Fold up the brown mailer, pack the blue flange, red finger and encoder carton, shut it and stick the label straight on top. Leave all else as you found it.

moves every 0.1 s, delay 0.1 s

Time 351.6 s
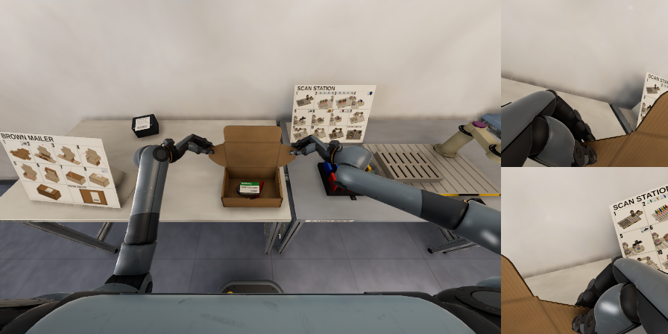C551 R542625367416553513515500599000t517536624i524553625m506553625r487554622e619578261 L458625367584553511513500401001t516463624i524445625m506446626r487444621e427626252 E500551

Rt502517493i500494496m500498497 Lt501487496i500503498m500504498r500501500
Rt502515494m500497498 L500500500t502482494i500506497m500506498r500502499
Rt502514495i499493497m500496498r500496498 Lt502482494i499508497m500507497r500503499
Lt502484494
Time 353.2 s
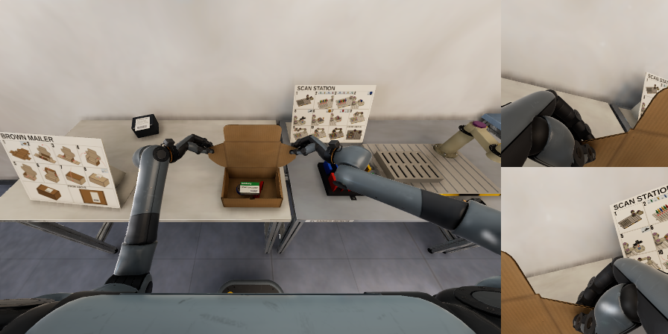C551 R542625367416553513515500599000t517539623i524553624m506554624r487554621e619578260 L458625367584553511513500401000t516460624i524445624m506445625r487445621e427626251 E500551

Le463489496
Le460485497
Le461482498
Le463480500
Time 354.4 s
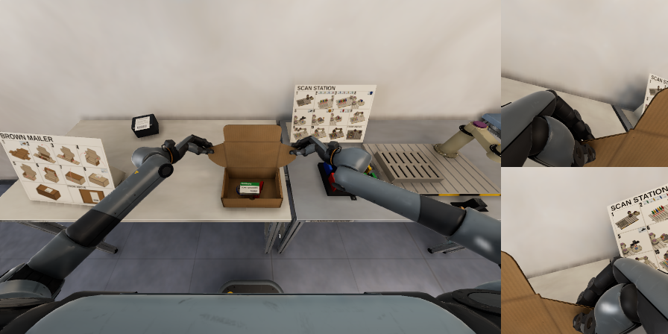C551 R541625365417554517520500598000t517539623i524553624m506554624r487553621e619581257 L458624366583553515518500402000t516460624i524445624m506445625r487445621e390605251 E500551

R495500479500522501500 L506502479500478499500
R494500478500525501500 L507502477500476499500
R491501479500525500500 L509503478500475500500
R487502480500525501500 L513504480499475500500e571526465
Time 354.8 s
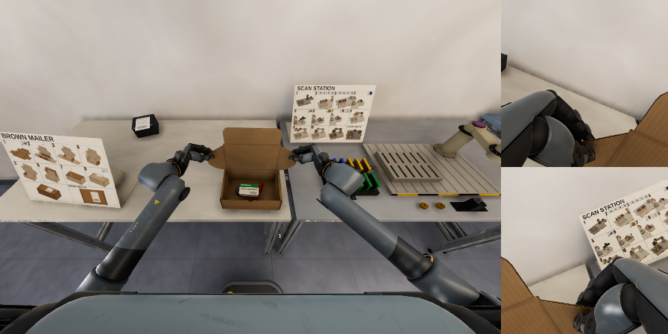C551 R540625358427553543550500587000t516539623i524553624m506554624r487555621e606608239 L460624359574553541548501412000t516460623i524446624m506445625r487444621e407621236 E500551

R483503481500524501500 L517505481499477499500t503485495r500504498e560514471
R478504483500521501500 L521506483500480499500e548507478
R475505486500517501500 L523507485500483499500e538503484
R474506488500513500500 L525509488499487499500r500501500e527500489
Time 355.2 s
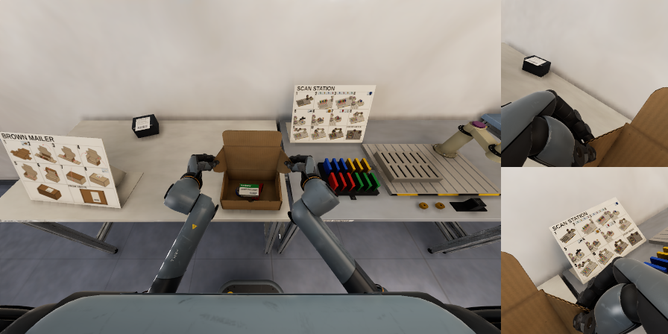C551 R534626351445553565576499565000t517539623i524554625m506554624r487552620e580624227 L465625351557553563574501433000t517460624i524445624m506446625r487447620e432628223 E500551

R475508489500509500500 L523511489500490500500e514499492
R480512488502505501500t501513496r500501501 L518515488502495500500e498498490
R484516487504500501500 L513519487503500500500e484496488
R488520486505495500500 L509522486504505499500t499484494e475494486
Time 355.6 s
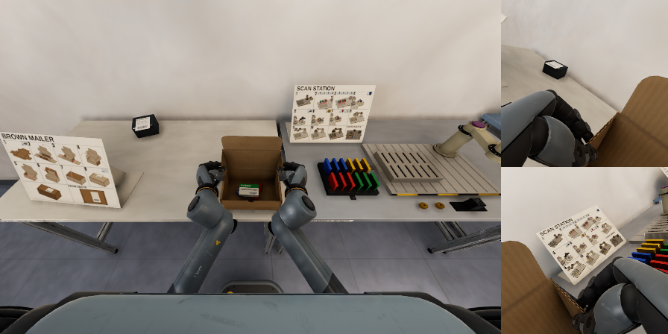C551 R528628345455550574585497553002t518539623i525559626m506556625r487550620e567627221 L471628346546550573583503445001t519461624i525442625m506445625r487448620e439628218 E500551

R491524487506492500500t500512496r500499500 L507525486505508499500
R494526488506490500500 L505526487506509500500e490491478
R494526489506489499500 L505526489506510501500e493491480
R494522491506489499500 L506522491506511501500e490493488
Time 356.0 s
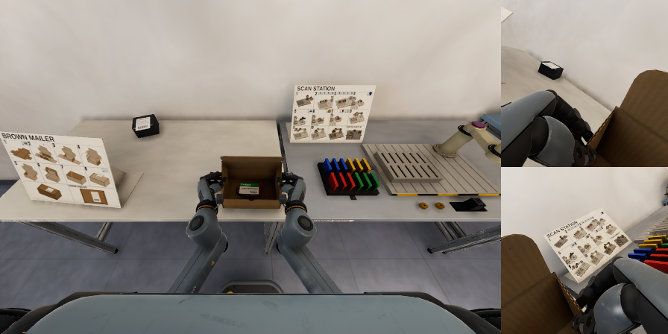C551 R528636339451543576581490558005t518537624i525561626m506556625r487550620e570624211 L471636339551543575579510440004t517462624i525440626m506443626r487448620e432624209 E500551

R493519494505490500500 L506518494505511500500e488496494
R492513498502492500500 L506512498502508500500
L507507500
hold
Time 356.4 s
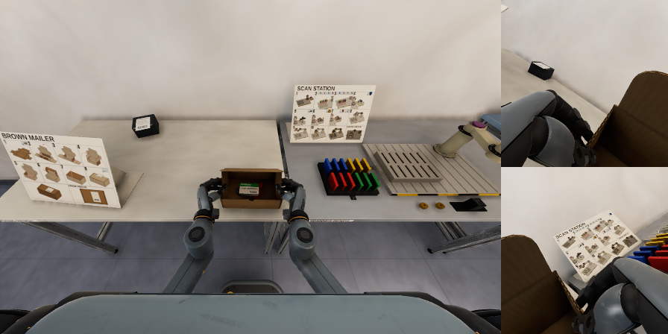C551 R528641336446538575576484563007t518536624i525562627m506557625r487550620e575621208 L471641336556538574575515435006t517463624i525438626m506443626r487448620e429622205 E500551

Rt499515494i499483494r500499500
Lt501488496i499510497m500506497
R493504502 L507504502t500497499i500502499m500502499
L506504502t500501500i500499500m500499500r500499500
L503503502t499501500m500498500r500498500
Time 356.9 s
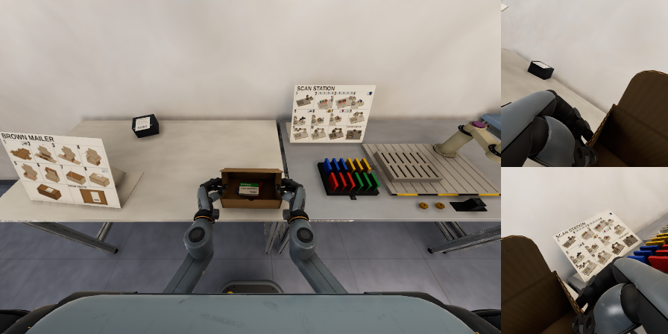C551 R528641336445538575576485563007t518536624i525562626m506557625r487549620e575621208 L471641336557538573574515435007t518464625i525437626m506443626r487448620e429622205 E500551

R495503501 L500503501t499501500i500499500m500497500r500497500
R496503500 L498503501t499502499m500497500r500497500
R497503500 L497502501t499506499i500496499m500494500r499493500
L497502501t499511499i501492498m500490499r499491500
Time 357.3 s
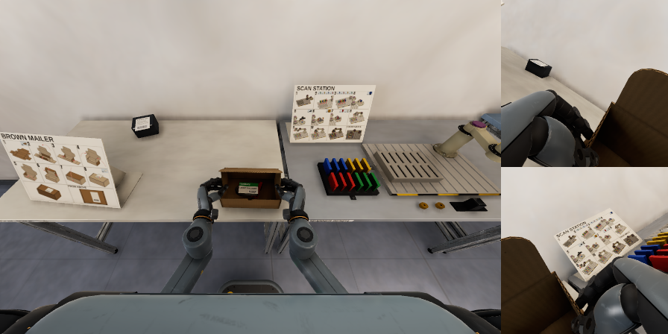C551 R528641336445538574576485564008t518535624i525561626m506556625r487549620e575621207 L471641336558538572573514433012t517466625i525434626m506440626r487445620e428622204 E500551

R498503500 L497501500i501490498m500491499r499490501
R499503500t499515495i499483494m500496498 L496499497i501494499r499490501
L495497492i500500499
L494494484i500504501
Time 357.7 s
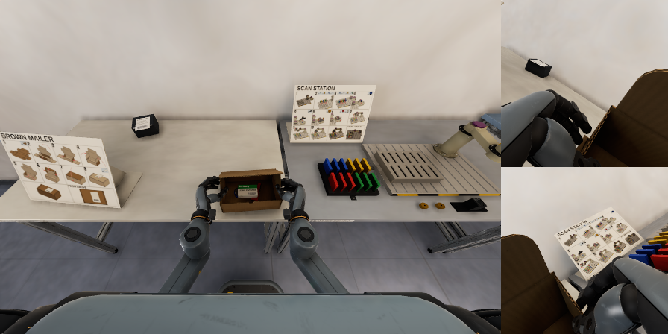C551 R528641336444538574575485565004t517536623i525559626m506555624r487549620e576621207 L470641335559539571572514432033t517477624i526425624m506430625r486433621e427621203 E500551

Ri499486495m500497499 L489490479i500504501
L476486481
L466485486499501502500t500497499e475480483
Rt500514496i499485495 L466486493497505505500e460479495
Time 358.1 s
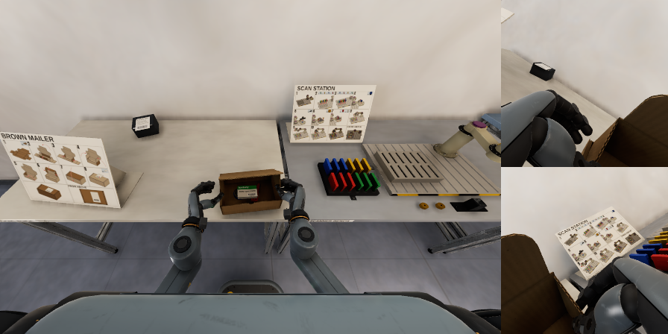C551 R528641336444538573575485565003t517536623i524558625m506554624r487549620e576621207 L464637327558539571573514433033t517479624i526429625m506429625r485430621e423616195 E500551

L471489502494509509500t500499500e441476513
L478494510490514515500e427470535
L484499515487517519500e425462550
L487501517485518520500e432452559
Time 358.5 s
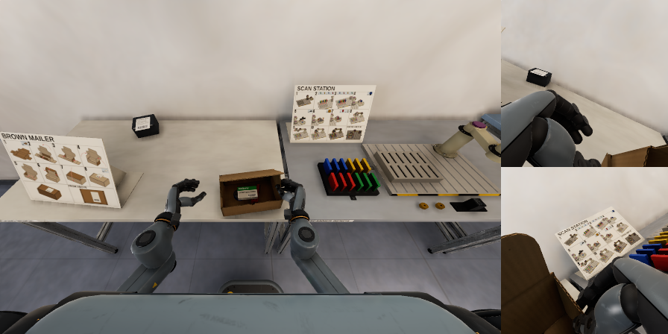C551 R528641336444538573575485565003t516537623i524558626m506554624r487549620e576621208 L451633327561553559560517422031t517477623i526429625m506429625r485430621e399604201 E500551

L489501517485518521500e441437567
L489501517486518522500e455427570
L488501517486519521500e472427565
Re504500502 L488500519487519520500
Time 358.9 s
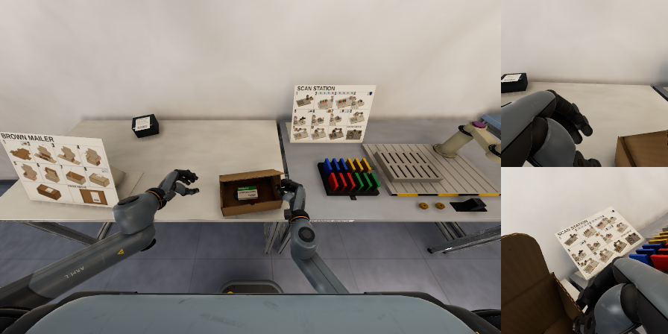C551 R528641336444538573575485565003t516537624i524558626m506554624r487549620e576621207 L446635333552581529531513406031t517477624i526430625m506429625r485430621e374579229 E500551

L490499521491520519500
L494498525495523515500
L499497528499526511500
L503496532503529508500
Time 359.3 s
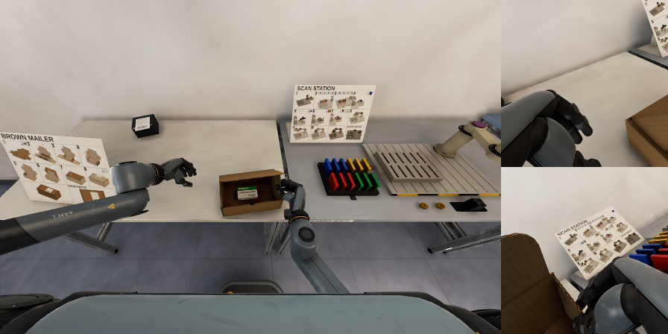C551 R528641336444538573575486565003t516537624i524558626m506554624r487549620e576621207 L441635341532595503498504400031t517477624i526430625m506429625r485430621e371560249 E500551

L505496534505530506500
L505496534505529505500
Rt501514496i499485494m500499500 L507495532505529505500
L514495528505530504500
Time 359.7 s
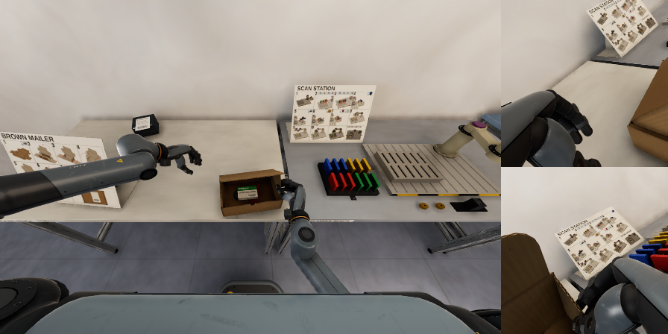C551 R528641336444538573575485565003t516537624i524558626m506554624r487549620e576621207 L442634355522597496455507411031t517477624i526430625m506429625r485430621e375558265 E500551

L522496522504531503500
L534496514503531501500
L544496507502531500500
L551496503501530501500
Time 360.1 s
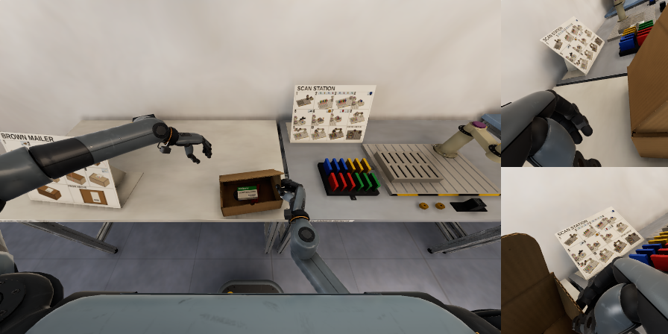C551 R528641336444538573575485565003t517537624i524558626m506554625r487549620e576621207 L451632365516598493420509440031t517477624i526430625m506429625r485430621e383564280 E500551

L554496500501530501500
L553498498500528500500
L549500497500524500500
L542503495500518500500e533505522
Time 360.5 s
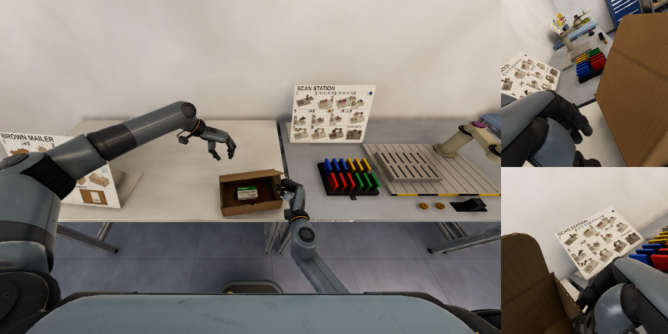C551 R528641336444538573575485565003t517537624i524558626m506554625r487549620e576621207 L474631365511599488402509481031t517477624i526430625m506429625r485430621e399571295 E500551

L534506493500512500500e525503515
L527509492500506500500
L521511491
L515509493
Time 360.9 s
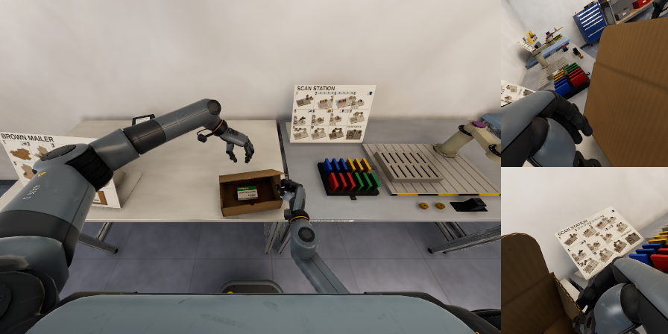C551 R528641336444538573575486565003t517537624i524558626m506554625r487549620e576621207 L489633362508599485400508502031t517477624i526430625m506429625r485430621e410574302 E500551

L509506495
L504503498
hold
hold
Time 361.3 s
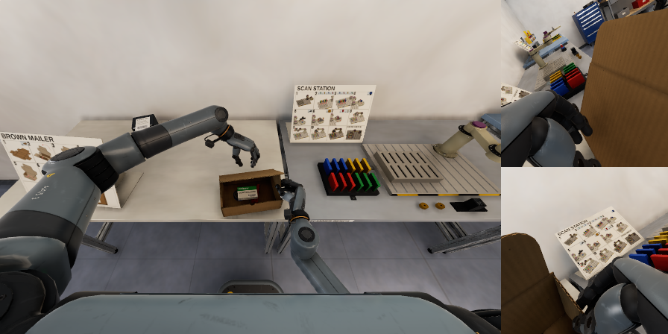C551 R528641336444538573575486565003t517537624i524558626m506554625r487549620e576621207 L494636359508599486400508501031t517477624i526430625m506429625r485430621e412575302 E500551

hold
hold
hold
L500501501
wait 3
Rt502514495i499484493 L498501498500498500500
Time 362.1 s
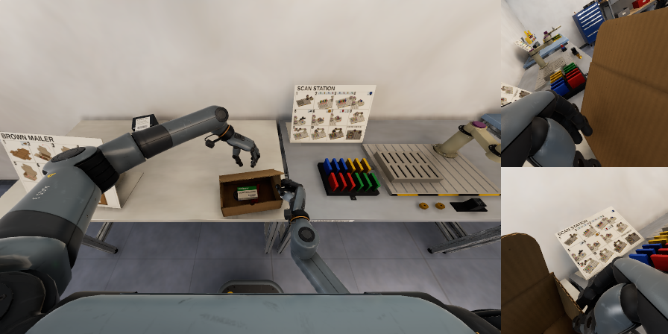C551 R528641336444538573575486565003t517537624i524558626m506554625r487549620e576621207 L494636360508599486400509501031t517477624i526430625m506429625r485430621e412576302 E500551

L495501495500495500500
L492501490500491500500
L490501487500489500500
L491501488500491500500
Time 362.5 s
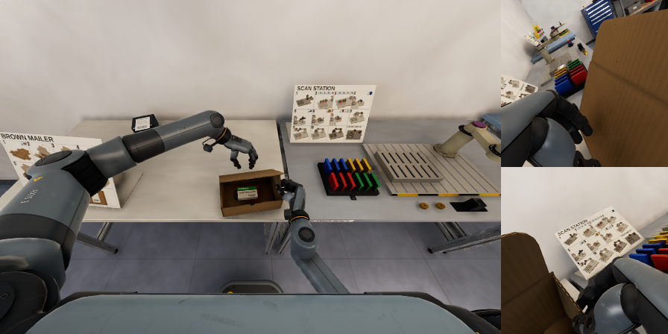C551 R528641336444538573575486565002t517537623i524558625m506554625r487549620e576621207 L491637356510599487401508492031t517477624i526430625m506429625r485430621e407575299 E500551

L494500492500494500500
L498500496500497500500
hold
L500501500
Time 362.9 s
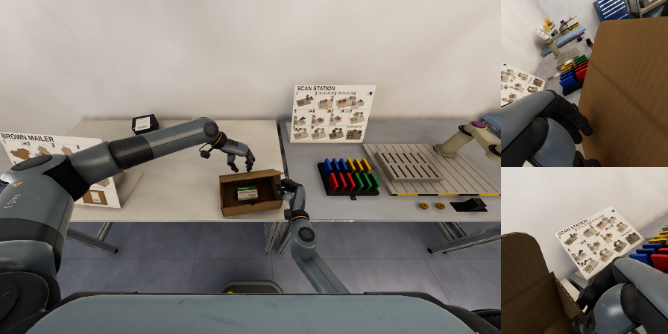C551 R528641336444538573575486565002t518537623i524558625m506554625r487549620e576621207 L489637353511599488402509484031t517477624i526430625m506429625r485430621e400574295 E500551

hold
Rt500510497i499488496
R499502500t500503499i500496499m500499500
R500502500t500499500i500501500m500501500r500501500
R501502501t500499500m500502500r500502500 L500500500
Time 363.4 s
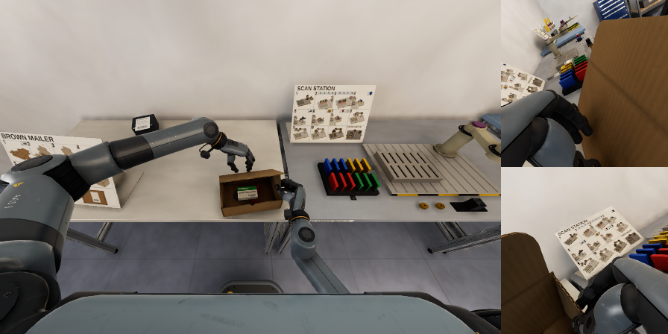C551 R528641336443538573574486565004t518536624i525559626m506554625r487549620e576621207 L489637353511599488402509484031t517477624i526430625m506429625r485430621e400574295 E500551

R502501501t500499500i500502500m500503500r500503500
R503500501t500498500i500502500m500503500r500503500 L500501499
R503500500t499495500i501505500m500507500r499507500
R503500500t499489499i501509499m500512500r499513500
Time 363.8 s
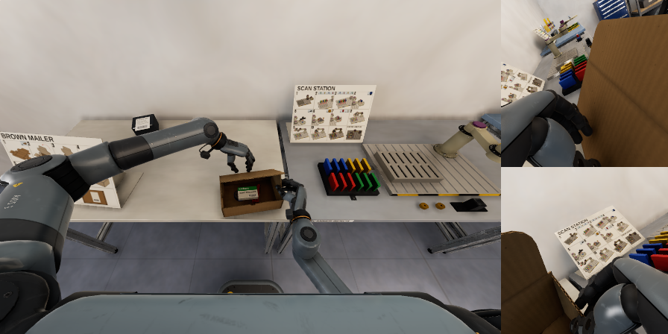C551 R529642336443539572574486566010t518533624i525561625m506557625r487552620e577621207 L489637353511599488402509484031t517477624i526430625m506429625r485430621e400574295 E500551

R503500499t498487499i501509499m500512500r499511500 L500500499
R504497491t499492499r499512501 L500501498
R506493482t500499500i500502500 L501502498i500501500
R514490481 L501503497
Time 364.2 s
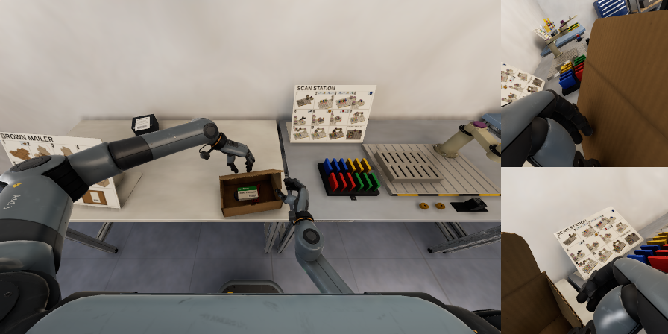C551 R531641333443539572574486566033t517521623i526570624m506570625r486567621e578620205 L489637353511599488402509484030t517477624i526430625m506429625r485430621e400574294 E500551

R523488484r500502500 L501504495
R530487490 L501505495i500500499m500501499e498498499
R533487494e504486481 L501505496
R528490496e491492481 L500503497
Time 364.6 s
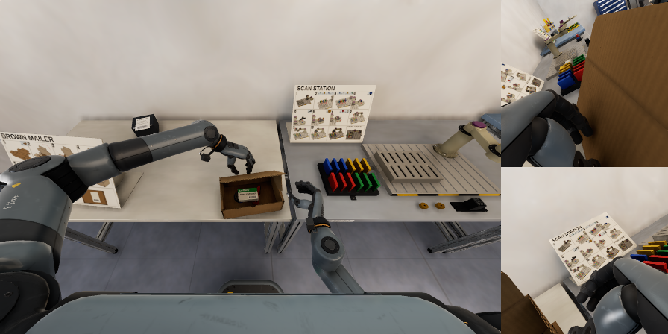C551 R541636327443539572574486566031t517523623i526570625m506570625r485570621e584613198 L490638351511599488402509484030t517477624i526431624m506430625r485430621e399574295 E500551

R519493497500500499500e488497486 L500503496
R510496500499499496500e495499495 L500502498i500499501
R505498503499496491500e508498504 L500500501i500499501
R504498507498492484500 L500499504i500499501
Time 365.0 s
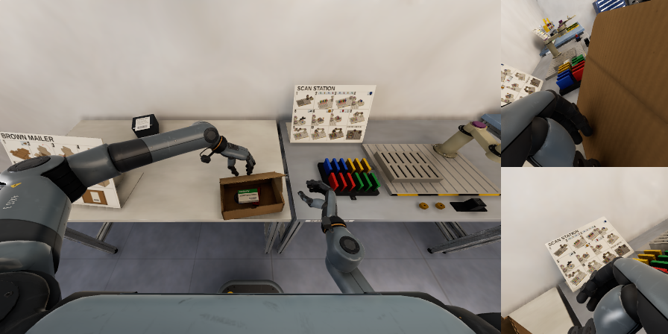C551 R548633326443542571572483568031t517523623i526570625m506570625r485570621e582610192 L490639351511599488402509484030t517477624i526430624m506430624r485430621e400574295 E500551

R505498509497490478500 L500497505
R505498510496488475500 L500497505
R505497510496488474500e556468541 L500497505
R504498510497487474500e549464543 L499496506
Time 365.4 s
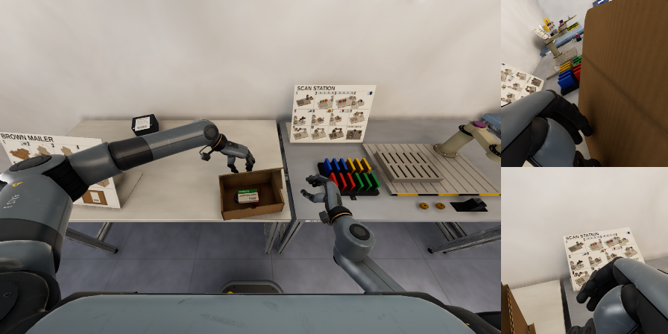C551 R550633330452566558547464580031t517523623i526570625m506570625r485570621e606600207 L489638353510599488402508484030t517477624i526430625m506430624r485430621e400574295 E500551

R504498510497487474500 L499496505
R503497510496487474500 L499497505
R503497509496488474500 L499497505
R503498510497488475500 L498498506
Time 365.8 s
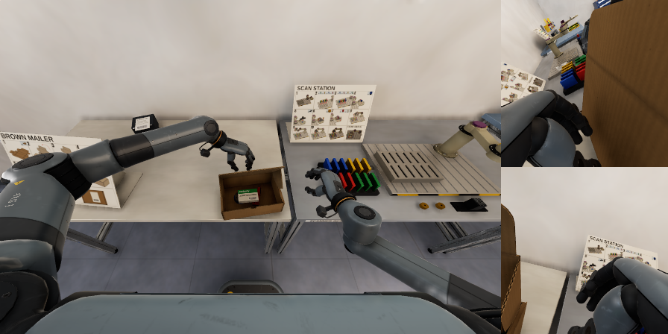C551 R552633334468582547519456588031t517523623i526570625m506570625r485570621e619587221 L489636355511599487402509484030t517477624i526430625m506430624r485430621e401574296 E500551

R501496511497488476500 L498499507
R499491516499489480500 L497505511
R496485522501491486500 L495512516
R492479529504494493500e499495527 L492520521
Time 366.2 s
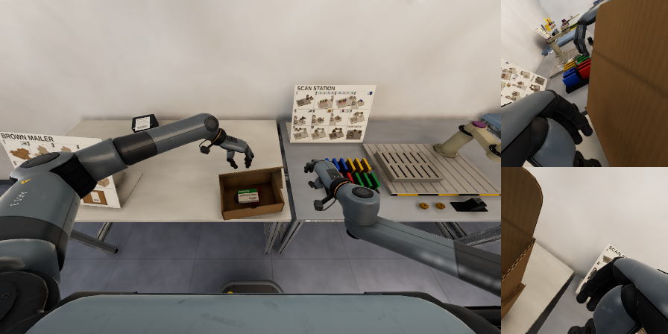C551 R554630340490590542489457590031t517523623i526570625m506570625r485570621e624575237 L488638359511599488402508484030t517477624i526430625m506430624r485430621e403574297 E500551

R490475532505496498500e497502524 L491524524
R491479526505497500500e497504517 L493521520
R494485517504498501500e497504511 L496515512
R497492508 L498507505
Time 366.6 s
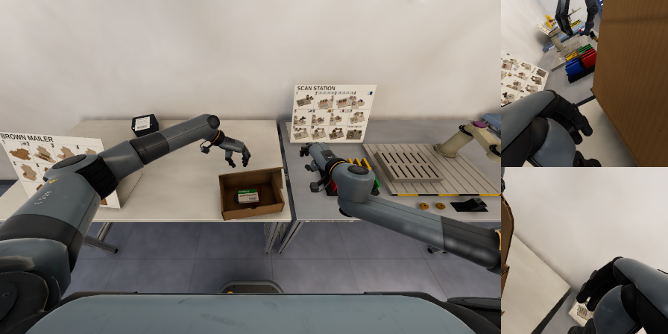C551 R550621352490588547482452586031t517523623i526570625m506570625r485570621e623575247 L485648368511599487402509484030t517477624i526430625m506430624r485430621e412580300 E500551

hold
R500499499 L499499500
hold
Ri500501500
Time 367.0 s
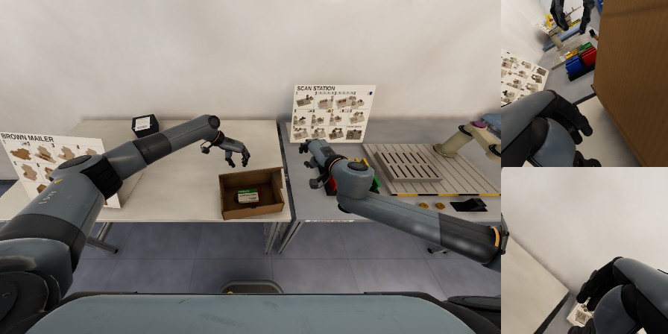C551 R550620353490587548482451585031t517523623i526570625m506570625r485570621e623576248 L484648369511599487402508484030t517477624i526430625m506430624r485430621e412580300 E500551

Rt515505501i501511501m500505501r500501500
Rt540525493i503535497m500526504r499512502
Rt550545477i506556484m500557496r496540499
Rt534558462i506553476m500569479r495557488
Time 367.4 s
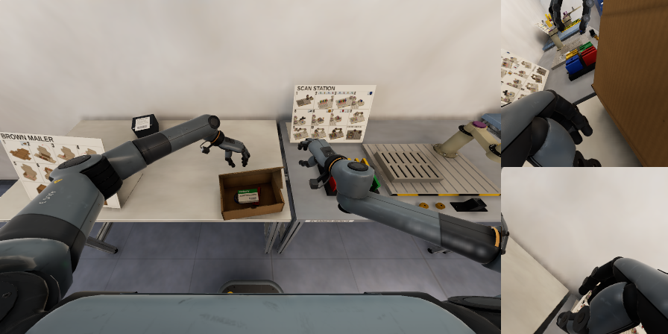C551 R550620353490587548482451585038t547537621i528595624m506588629r485579623e623576248 L484648369510599487402508484030t517477624i526430625m506430624r485430621e412580300 E500551

Rt500558458r495551480
Rt484538472m500525481r497529482
Rt486518488i501508492m500510490r499512490
Rt494505497r499508492
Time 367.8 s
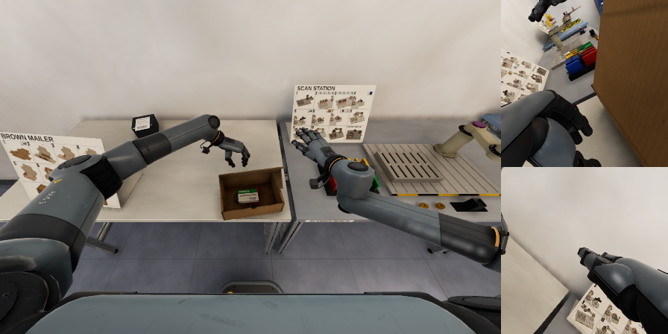C551 R550620353490587548482451585027t561601576i533638602m506650605r479637604e623576248 L484648369510599487402508484030t517477624i526430625m506430624r485430621e412580300 E500551

R499499499r499506494
R492495498502501500500 L501501499
R483489496504501500500t499501500 L501503498
R471481492506502501500 L502505496
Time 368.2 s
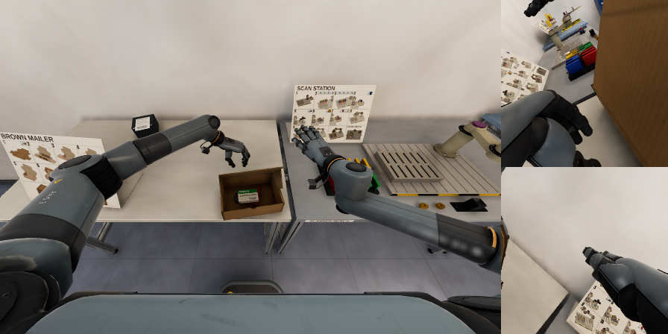C551 R547619353490586550483449584028t559603574i533642597m506653601r478644597e623576248 L485648368510599488402508484030t517477624i526430625m506430624r485430621e412580300 E500551

R461476488507503501500 L503507494
R454480484507504501500t498501500e481534520 L504508494
R451487482506503501500t499500500e474538523 L503508494500499500500
R449493480504503501500e467541524 L503508494
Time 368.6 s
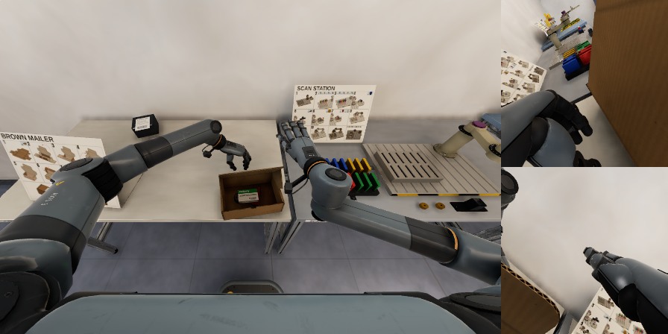C551 R527609346491580560488440579028t558603574i533642597m506653601r478644597e614592257 L486652366510599487402508483030t517477624i526430625m506430624r485430621e411582299 E500551

R450498478503502500500e462539522 L503508495
R454503476503502500500t501500500e463534516 L503507495
R461507474504501501500e467529508 L503505495
R470511471505501501500e477523498 L502503495
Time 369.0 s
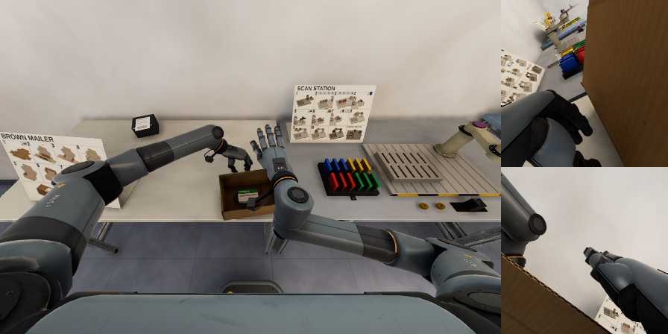C551 R510610338493577563491436577028t558603574i533642597m506653601r478644597e602605263 L487655364510599488402508483030t517477624i526430625m506430624r485430621e411583299 E500551

R479516469506500501500e485517491 L502502496
R485519468507500501500t501500500e492512486 L501500497
R489521469507500501500e495510485 L501500497
R491521474505500500500t499500500e497507487 L500500497
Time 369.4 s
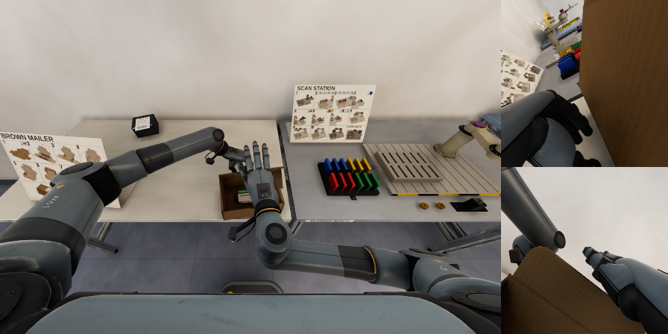C551 R501616324493570571493429570029t560603574i533642597m506653601r478644597e594613260 L488655362510599488402508483030t517477624i526430625m506430624r485430621e411583298 E500551

R493519480504499500500t497501500 L500500497
R496516488 L501499496
R499514495t499501500 L501500495
R500512496500500500500 L501500497
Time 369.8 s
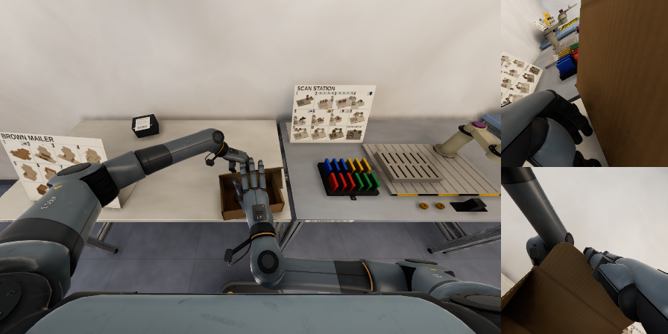C551 R498624317492566575493425566028t557603574i533642597m506653601r478644597e593615255 L488655361510599488402508483030t517477624i526430625m506430624r485430621e410583298 E500551

R501511494
R502510492t498501500 L500500499
R502511491t496501500 L500500499
R502512493501500500500
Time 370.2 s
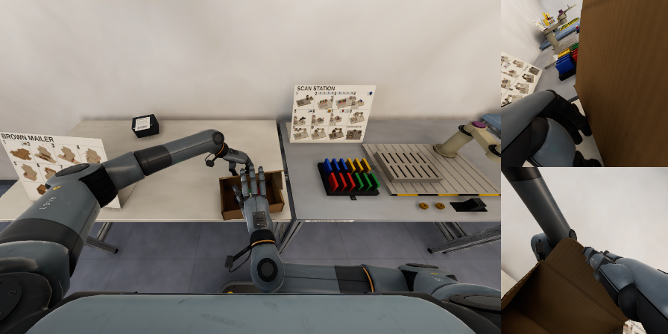C551 R499629314492565575493424565029t558604574i533644595m506653601r478645596e593616253 L488655360510599488402508483030t517477624i526430625m506430624r485430621e409583297 E500551

R501514495503500500500t501500500i500498502 Li500501500
R501516497505500501500r500499501
R501519498506500501500t502500500i500497503 L500500499
R501521499507500500500i500498503r500498502 Li500500499
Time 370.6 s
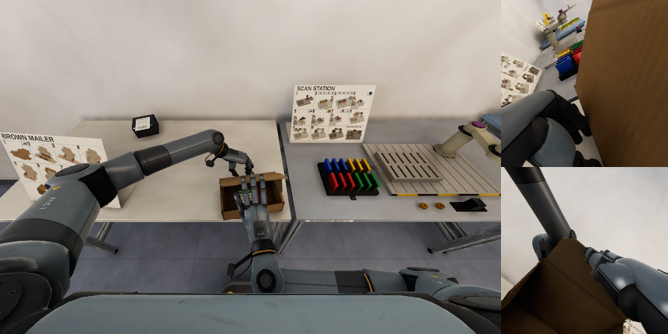C551 R499633312491559580494419559029t558603574i534644594m506654600r478646595e593616252 L488655360510599488402508483030t517477624i526430625m506430624r485430621e409583297 E500551

R501523501506500500500m500499502r500497503e495502504
R500525502506500500500r500497504e494503505
R500526503505500500500i499495506m500497504
R501522505502500500500i499495507r500496505 L501501498i500501500
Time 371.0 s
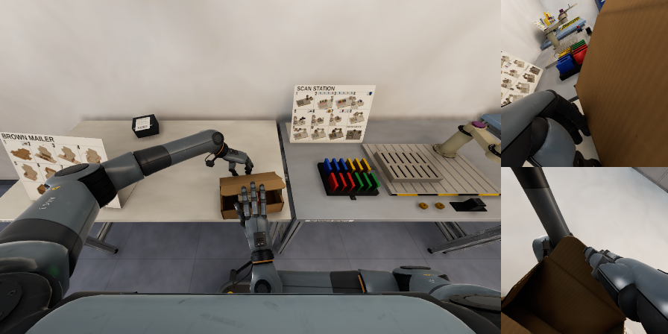C551 R499641310490547588495412546032t558603574i534646592m506656597r478647594e591617253 L488655361510599488402508483030t517477624i526430624m506430624r485430621e409583298 E500551

R501518506499500500500i499494508m500495506
Rr501495506
Rm500496505r501495505
R501503505i499494506m500498502
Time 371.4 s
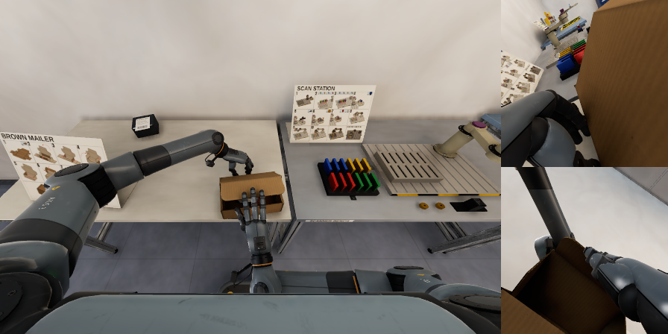C551 R499646310490543590495410543029t558603574i534644595m506652602r478644598e589619253 L488655360511599488402508482030t517477624i526430624m506430624r485430621e409583297 E500551

Ri499494506
Ri499496504m500499501 Li500501501
Ri499496504m500501499r500500501
R501502503m500502498r500501500
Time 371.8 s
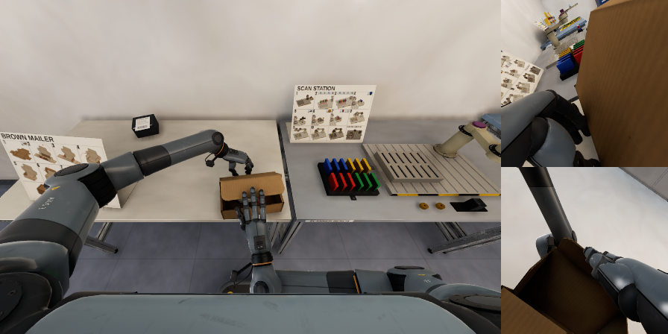C551 R499646311490544589495410544027t558603574i533641598m506651604r478642599e589618253 L488655360511599488402508482030t517477624i526430625m506430624r485430621e409583297 E500551

R501505503i500497503
R501509505498501500500 L501501498
R500514506497502499500r500499500 L501501498500502500500
R499518507494502499500r500499500 Li500500499
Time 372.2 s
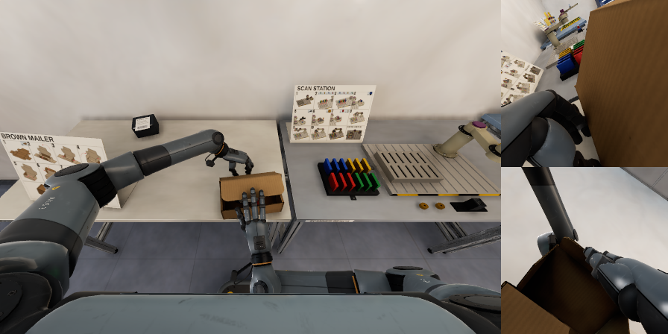C551 R499648311491544589495410544027t558603574i533641598m506653602r478643598e588619253 L489655360511599488402509483030t517477624i526431625m506430624r485430621e409583297 E500551

R499518504488501499500r500500499 L501501498500502500500
R500517502483501499500i500497503r500500501 L501501497
R499515506484501498500r500501499 L501501496
R499512511487500498500m500500499 L501501496
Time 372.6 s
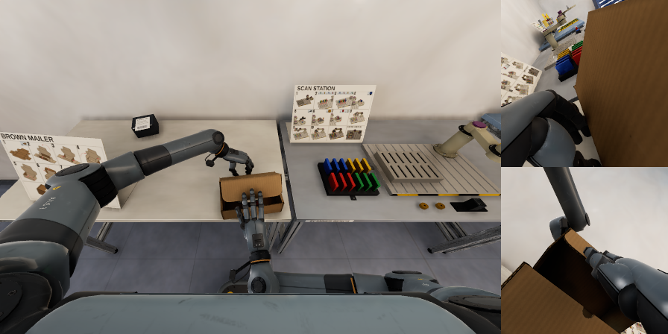C551 R499656312493559581495419558028t558603574i533641598m506654600r478643598e587620251 L489655360511599488402509484030t517477624i526431624m506430624r485430621e409583297 E500551

R498509513490500499500i500499502 L501501496
R499505511492500500500m500497504 Li500499500
R500501503495500500500i500502497m500496505 L501501498
R502498494i500502497m500494507e503499500 L500500500
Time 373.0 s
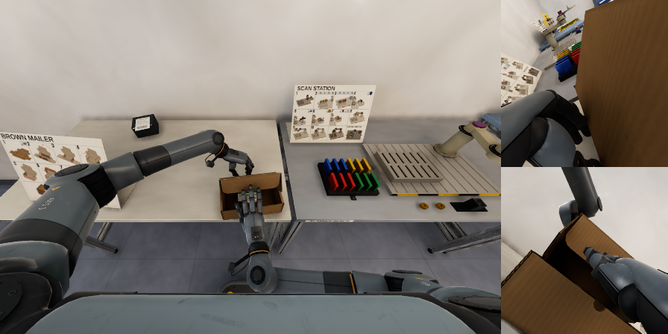C551 R498659316493567573494426567029t558603574i533640600m506658595r478644597e587620251 L489655359511599488402509484030t517477624i526430624m506430624r485430621e409583297 E500551

R503495485499500500500m500494507e505498497 L500498503
R503494482500500500500i500502499m500493509 L500495505i500499501
R502495486m500492509 L500485506
R501497492m500495506 L499477503e495487503
